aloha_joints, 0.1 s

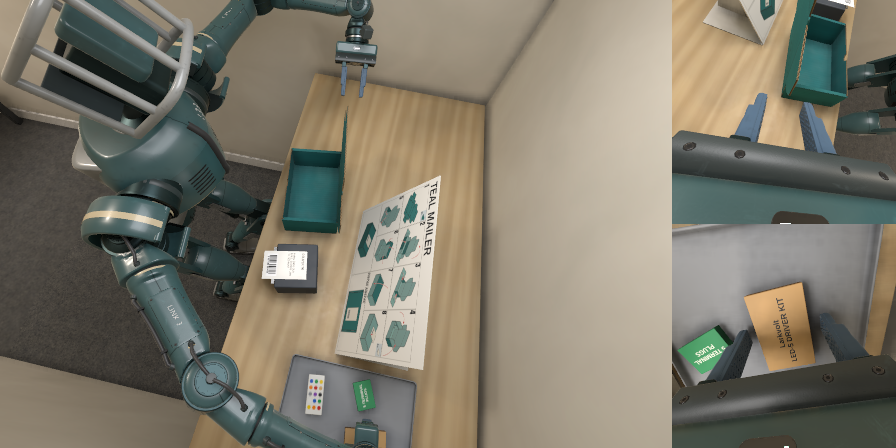R joints 91 55 -112 35 110 -72 -20, 540 -600 805, 13 -1 -99, -5 -100 1, 82. L joints 108 68 -102 86 144 -81 -74, 466 276 994, -3 -76 -65, -100 2 1, 40. Torso joints 288. Base. Camera 426 -426 1655, 2 40 -92, 100 5 4
[1.885, 1.179, -1.780, 1.505, 2.508, -1.417, -1.299, 0.37, 1.597, 0.954, -1.948, 0.609, 1.915, -1.255, -0.341, 0.74, 0.288, 0.000, 0.000, 0.000]

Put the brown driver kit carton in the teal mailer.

[1.885, 1.179, -1.780, 1.505, 2.508, -1.417, -1.299, 0.37, 1.582, 0.950, -1.943, 0.601, 1.919, -1.247, -0.345, 0.74, 0.288, 0.000, 0.000, 0.000]
